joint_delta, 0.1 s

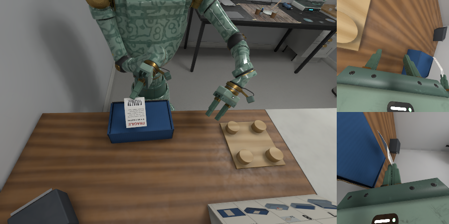R joints 18 -7 -32 117 -30 -113 -15, 494 -196 969, 67 -66 -33, 38 -8 92, 0. L joints 62 33 -55 80 97 -69 49, 617 119 887, 31 -59 -74, -13 -80 59, 60. Torso joints 300. Base. Camera 904 -237 1395, -56 27 -79, 33 94 8

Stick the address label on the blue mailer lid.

R498497489488488491522501 L500500500501500500500500 B500500500
